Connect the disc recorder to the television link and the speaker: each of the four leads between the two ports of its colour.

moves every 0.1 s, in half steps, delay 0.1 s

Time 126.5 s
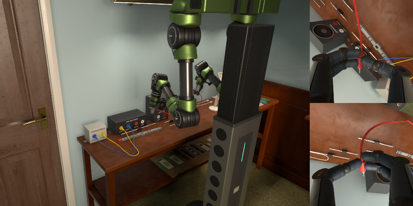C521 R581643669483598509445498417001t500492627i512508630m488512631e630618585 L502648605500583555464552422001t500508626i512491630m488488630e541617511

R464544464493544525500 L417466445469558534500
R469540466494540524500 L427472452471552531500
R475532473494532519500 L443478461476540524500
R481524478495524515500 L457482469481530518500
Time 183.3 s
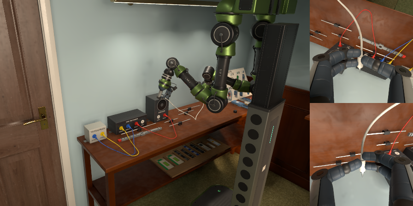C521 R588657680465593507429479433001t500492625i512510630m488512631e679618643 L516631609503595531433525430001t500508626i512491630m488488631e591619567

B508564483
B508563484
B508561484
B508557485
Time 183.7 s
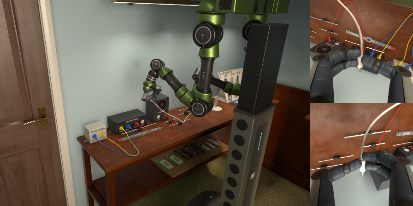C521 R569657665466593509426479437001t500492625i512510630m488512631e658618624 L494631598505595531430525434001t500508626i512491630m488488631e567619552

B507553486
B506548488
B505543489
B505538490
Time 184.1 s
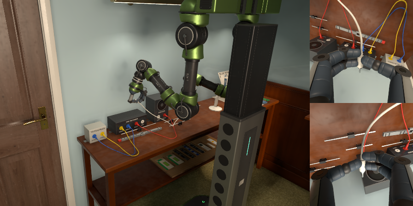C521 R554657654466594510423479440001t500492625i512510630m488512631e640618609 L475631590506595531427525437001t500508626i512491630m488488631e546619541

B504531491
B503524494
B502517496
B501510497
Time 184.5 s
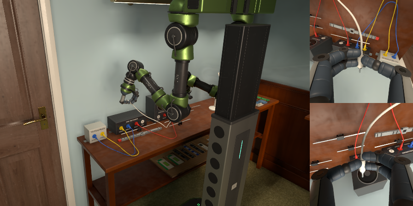C521 R545657648466594511422479442001t500492625i512510630m488512631e630618600 L465631586507595531426525438001t500508626i512491630m488488631e534619535

hold
hold
hold
hold
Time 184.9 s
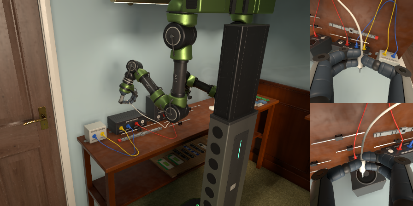C521 R545657648466593511421479442001t500492625i512510630m488512631e628618598 L465631586507595531425525439001t500508626i512491630m488488631e532619534

hold
hold
hold
hold
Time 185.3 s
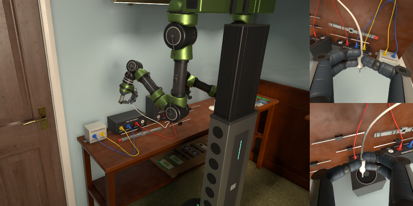C521 R545657648466593511421479442001t500492625i512510630m488512631e628618599 L464631586507595531425525439001t500508626i512491630m488488631e532619534

hold
hold
hold
R493500501499498497500 L501496503495500506500
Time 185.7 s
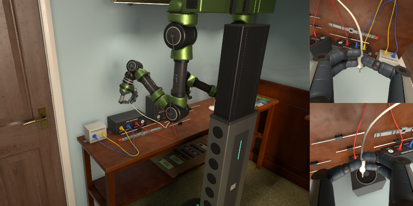C521 R545657648466593511421479442001t500492625i512510630m488512631e628618598 L465631586507595531425525439001t500508626i512491630m488488631e532619534

R484502506497496497500 L500494504487500514500
R471504511494492493500 L501488507478498525500
R462506516492490490500 L503482508472496533500
R452508520489488486500 L510472507468494542500
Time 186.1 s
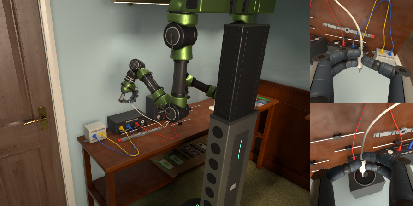C521 R542657649468595509423480440001t500492625i512510630m488512631e624619600 L464630586498597523424514437001t500508626i512491630m488488631e531619534

R444512523488486483500 L517464506463494551500
R435518527484484482500 L525452503465494559500
R432528528483486479500 L529444498469494563500
R436550530483490479500 L531444494475496559500
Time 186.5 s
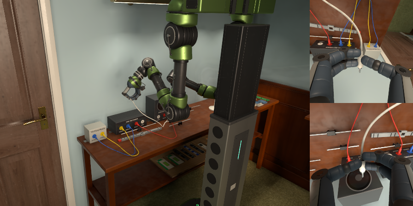C521 R532660653477597499426482436001t500492625i512510630m488512631e611619606 L466624587469595503427479435001t500508626i512491630m488488631e532619532

R443572529486494478500 L529448494480498553500
R454598529489498482500 L524456491485498542500
R463612527492500488500 L519466493490500531500
R474614523 L516476494495500522500
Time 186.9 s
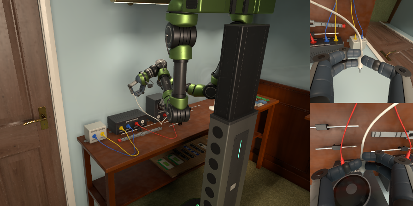C521 R523673658489599490426485434001t500492625i512510630m488512631e595615613 L470616586444582493438452437001t500508626i512491630m488488631e533619528

R483606519499500497500 L511482494495500515500
R492586514 L509488495498500510500
R496564509 L506492496499500506500
R498538505 L505494498
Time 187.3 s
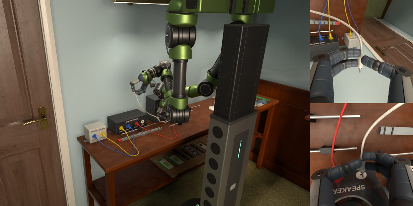C521 R520690661492599488426486435001t500492625i512510630m488512631e587612618 L471613585437577492443446439001t500508626i512491630m488488631e533618525

L504496500499500502500
L503498499
R503500499
hold
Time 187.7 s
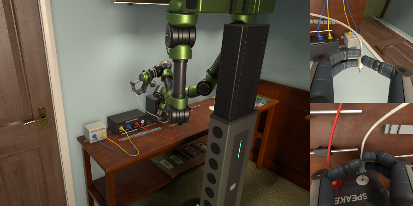C521 R519693661491599489426486435001t500492625i512510630m488512631e585612619 L471612585436576491443445439001t500508626i512491630m488488631e533618525

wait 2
R503500499
R503502499
R503504497
R500502500
R497500503
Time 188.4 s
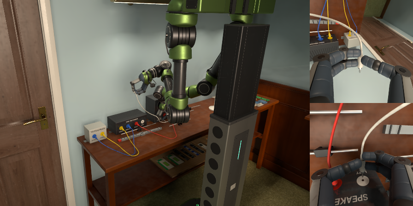C521 R520693661491599489426486435001t500492625i512510630m488512631e586612619 L471612585436576491443445439001t500508626i512491630m488488631e533618525

R495498506
R493498510
R493498510
R493498510
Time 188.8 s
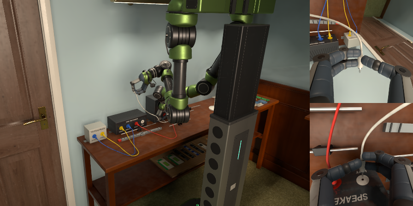C521 R519694662491599489426486435001t500492625i512510630m488512631e584611619 L471612585436576491443445439001t500508626i512491630m488488631e533618525

R494498508502500501500
R494496508505500504500
R497494507
R498494505505500504500
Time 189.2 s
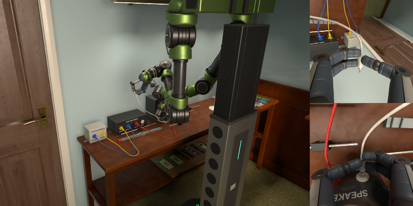C521 R517694664491599490426486435001t500492625i512510630m488512631e583610620 L471612585436576491443445439001t500508626i512491630m488488631e533618525

hold
hold
hold
R494492508505500504500
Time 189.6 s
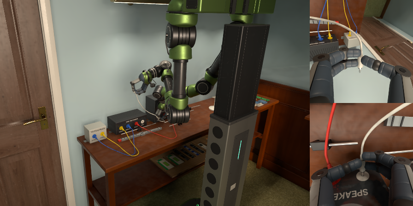C521 R517694664490599491426486434001t500492625i512509630m488512631e584611620 L471612585436576491443445439001t500508626i512491630m488488631e533618525

R489488515509500509500
R484486521516498514500
R479486528521496516500
R475486530519494515500
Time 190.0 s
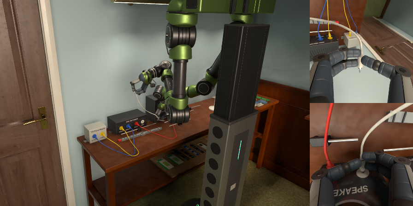C521 R516693666486599495427487433001t500492626i512509630m488512631e585611619 L471612585436576491443445439001t500508626i512491630m488488631e533618525

R472486533517496512500
R473488531509498509500
hold
hold
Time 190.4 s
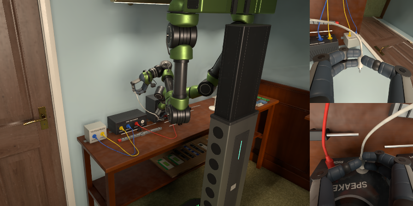C521 R515693667482598502429488431002t500492626i512510630m488511631e586612618 L472612584436576492443445439001t500508626i512491630m488488631e533618525

R480490524
R490492513
R499496502
R500496500
R500496500
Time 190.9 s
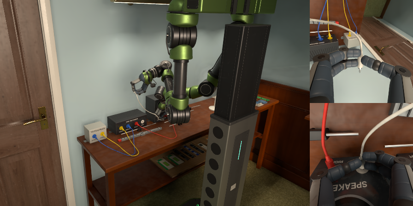C521 R515693667481598503429488431002t500492626i512510629m488511631e588613617 L471612585436576491443445439001t500508626i512491630m488488631e533618525

hold
hold
hold
hold
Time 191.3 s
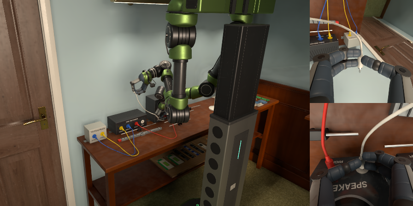C521 R515693667480598503429488431002t500492626i512510629m488511631e588613617 L471612585436576491443445439001t500508626i512491630m488488631e532618526

R500496500t500521483m500479485
R501496498t500516487i500485491m500483488
Rt500504497i500496497m500494495
R503496497t500492502i500506500m500505498
R503494497t500489503i500509501m500507499
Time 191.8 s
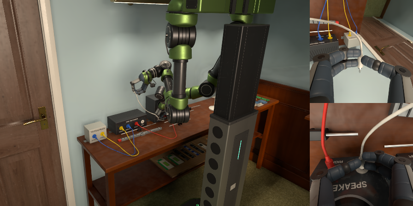C521 R515692667480598503429488431002t500491626i512510629m488511631e589613617 L471612585436576491443445439001t500508626i512491630m488488631e533618525

Rt500488504i500510502m500508500
R503494499t500493502i500506501m500505501
R503490499t500498501i500502501 L504502500
R500480500 L515514505501506494500
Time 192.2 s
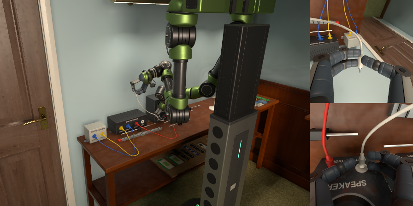C521 R515692667480598503429488431022t500480630i512519631m488518630e589613616 L471612585436576491443445439001t500508626i512491630m488488631e533618525

R503466499t500501500i500499500 L527532512501514487500
R517448488502500501500 L540550518503522479500
R538432475504502500500 L553564524503526473500
R568418467508506501500 L567578531506530463500
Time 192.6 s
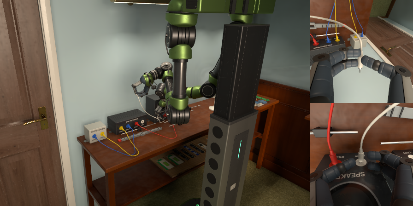C521 R516686667480598504429488431021t500481630i512518631m488518630e591614616 L475618588441581497434450443001t500508626i512491630m488488631e533618523

R591410469510508502500 L581590539506530457500
R608414485508508501500 L591602550510530450500
R615426504506508501500 L593610562510524445500
R615440522503508499500 L575614580506514443500
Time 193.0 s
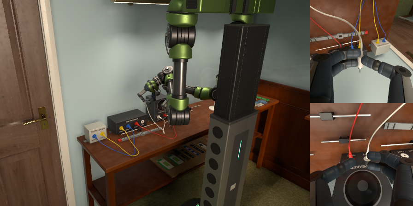C521 R530672663479597509426490433021t500481630i512518631m488518630e605618609 L489634595463592508416470454001t500508626i512491630m488488631e532617518

R615450532501508498500 L551614600502502446500
R610456539 L522610620498492451500
R606462542501506498500 L499606629497484454500
R598466540501506498500 L484602627494480460500
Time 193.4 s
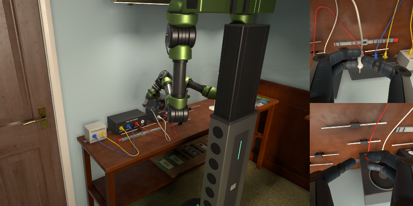C521 R549664668479597511424491436021t500481630i512518631m488518630e617619603 L498653612491599509411496455001t500508626i512491630m488488631e532619529

R593470538501506498500 L475600618492478464500
R588472533501506498500 L472604601494480471500
R584472532503506497500 L470610585495484478500
R575476528503506497500 L472614562497490488500
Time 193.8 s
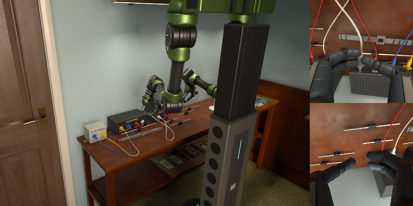C521 R564659674480597511422491438021t500481630i512518631m488518630e622619599 L494671631511599504417511445001t500508626i512491630m488488631e526617552

R566478523 L477610540
R559482520503504497500 L484594521
R549482518 L491574509
R534488511 L497546503
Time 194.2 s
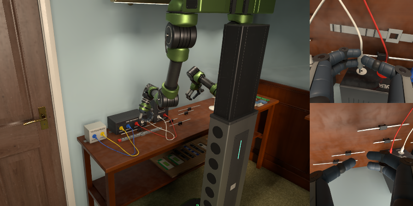C521 R575656679482597513420493440021t500481630i512518631m488518630e624618595 L491688638515599503420514442001t500508626i512491630m488488631e522613565

hold
hold
R503498499500502500500
hold
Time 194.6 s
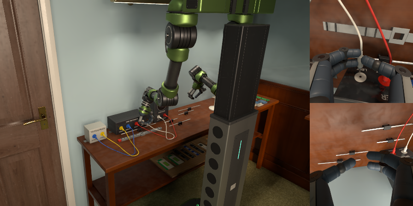C521 R578655680482597514420494441021t500481630i512518631m488518630e624618594 L490692639514599504420514442001t500508626i512491630m488488631e521613567

hold
L499500497
L498500499
L496502500
L495502502
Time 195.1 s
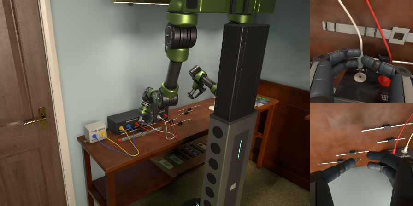C521 R578654680482597514419494441021t500481630i512518631m488518630e624618594 L490692639514599504420514442001t500508626i512491630m488488631e521613567

L495502502
L494500504
L492498507
L491498509
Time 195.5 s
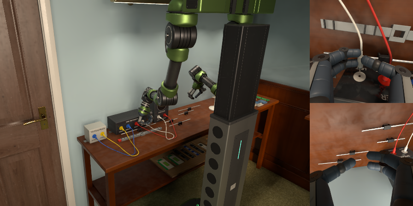C521 R578654680482597514419494441021t500481630i512518631m488518630e624618594 L489693639514599504420514442001t500508626i512491630m488488631e520612568

L491498509
L492500507
L491498509502498501500
L491498509504498502500
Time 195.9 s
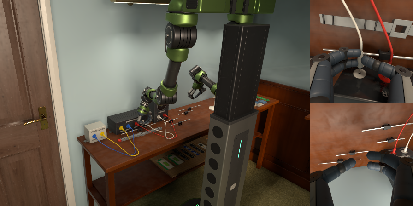C521 R578654680482597514419494441021t500481630i512518631m488518630e624618594 L488693641514599504420514442001t500508626i512491630m488488631e519611570

hold
L496498505503500503500
hold
hold
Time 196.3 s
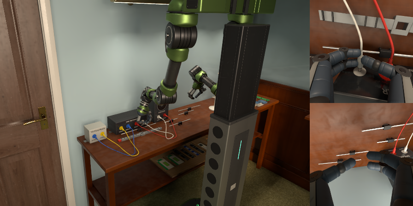C521 R578654680482597514419494441021t500481630i512518631m488518630e624618594 L487693642513599505420514442001t500508626i512491630m488488631e519611570

hold
hold
L497498503504500502500
L492498507507500503500
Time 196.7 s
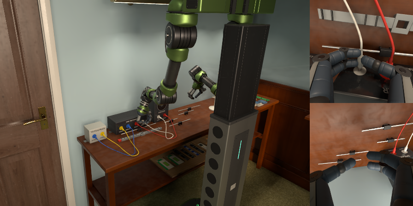C521 R578654680482597514419494441021t500481630i512518631m488518630e624618594 L487693642513599505420513442001t500508626i512491630m488488631e519611571

L486496516512502508500
L481494522516504509500
L476490529515506511500
L474490534
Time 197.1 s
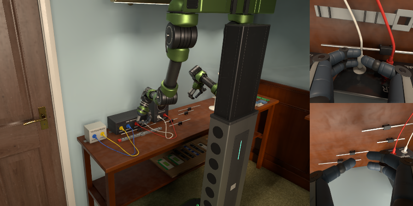C521 R578654680482597514419494441021t500481630i512518631m488518630e624618594 L486693643510599510418514444001t500508626i512491630m488488631e520612569

L474492532
hold
hold
L479494526
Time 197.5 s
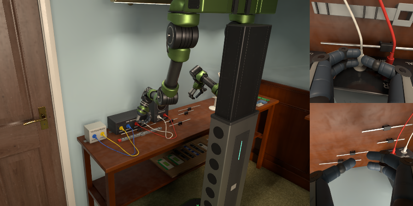C521 R579654679482597514419493441021t500481630i512518631m488518630e624618594 L485693644508599512417513445001t500508626i512490630m488489631e520612569

L489496515
L497498503
L499500502
hold
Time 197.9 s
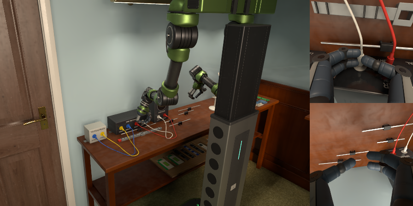C521 R578654680482597514419493441021t500481630i512518631m488518630e624618594 L485693644507599513417513445001t500508626i512490630m488489631e520612568

hold
hold
hold
L500500500t500481485i500518488m500520487
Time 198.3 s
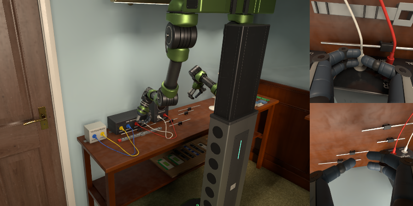C521 R578654680482597514419494441021t500481630i512518631m488518630e624618594 L485693644507599513417513445001t500508626i512490630m488489631e521613567

L501498498t500492494i500508494m500510493
L502498496t500505501i500496499m500498498
L502498496t500511503i500492500m500493499
L502496496t500512504i500490501m500492500
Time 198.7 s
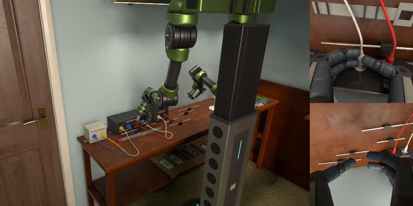C521 R578654680482597514419494441021t500481630i512518631m488518630e624618594 L485692644507599514417513445004t500510626i512489629m488488630e521613566

Lt500510503i500493501
L502494496t500503501m500497500
L503492497i500500501
Li500501500m500501500
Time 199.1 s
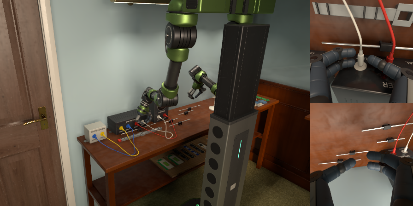C521 R578654680482597514419494441021t500481630i512518631m488518630e624618594 L485692644507599514417513446022t500520630i512481630m488481630e521613566

L502496496t500499500
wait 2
L501498498
hold
L503500499502498501500
L503506497502494501500
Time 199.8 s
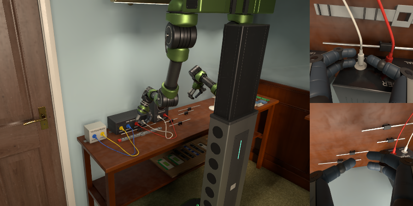C521 R578654680482597514419494441021t500481630i512518631m488518630e624618594 L486691644507599514417513446020t500519629i512482631m488482631e521613565

L503510497
L502508496501496498500
hold
hold
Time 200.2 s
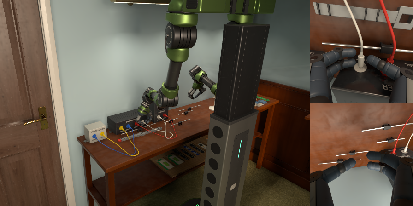C521 R578654680482597514419494441021t500481630i512518631m488518630e624618594 L486693644506599515419514444020t500519629i512482631m488482631e521613565

L501498498
hold
Lt500496500i500504500m500504500
Lt500495500i500505500m500505500
Lt500495500i500505500m500505500
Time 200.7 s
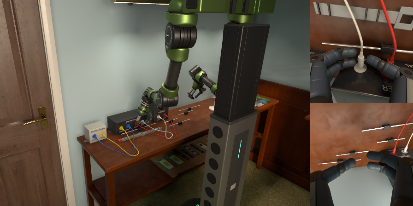C521 R578654680482597514419494441021t500481630i512518631m488518630e624618594 L486693644507599515419514443016t500517630i512484631m488484631e521613565

Lt500495500i500505500m500505500
Lt500495500i500505500m500505500
Lt500495500i500505500m500501500
Lt500501500i500505500
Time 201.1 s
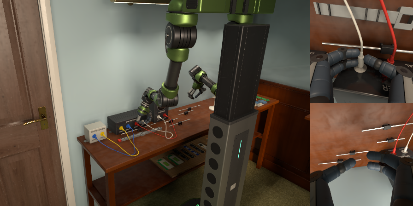C521 R578654680482597514419494441021t500481630i512518631m488518630e624618594 L486693644507599515419514443006t500512630i512489631m488488631e521613565

Lt500494497i500504498m500505498
Lt500484488i500512492m500514492
Lt500476479i500518487m500520487
Lt500475477i500520485m500521485
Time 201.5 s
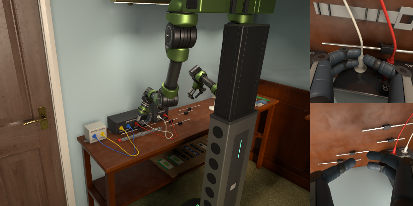C521 R578654680482597514419494441021t500481630i512518631m488518630e624618594 L486693644507599515419514443003t500510629i512491630m488489631e521613565

Lt500479482i500518488m500520487
Lt500481485
Lt500480484
hold
Lt500480483i500519487m500521486
hold
L499498502
L494498508499498502500t500479482
L489498515
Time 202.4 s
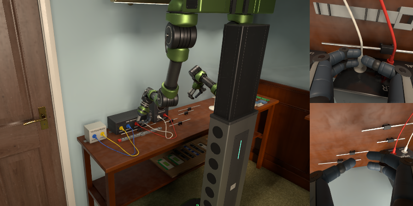C521 R578654680482597514419494441021t500481630i512518631m488518630e624618594 L486693644507599515419514443001t500508626i512491630m488489631e521613565

L483496523
L482496525
L483496523
L483496523
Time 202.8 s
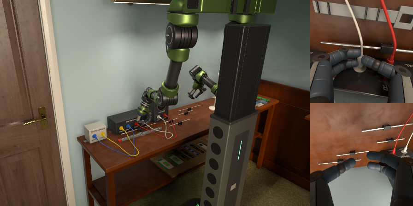C521 R578654679482597514419494441021t500481630i512518631m488518630e624618594 L486693644507599513419513443001t500508626i512491630m488489631e520612568

hold
L488496517
L495498506
L499498502
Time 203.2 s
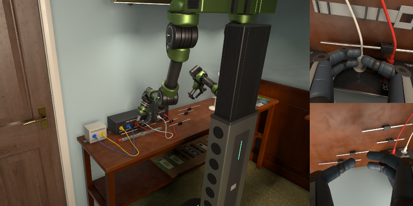C521 R579654679482597514419494441021t500481630i512518631m488518630e624618594 L485693644507599513419513443001t500508626i512491630m488489631e520612568

L500498500
hold
hold
hold
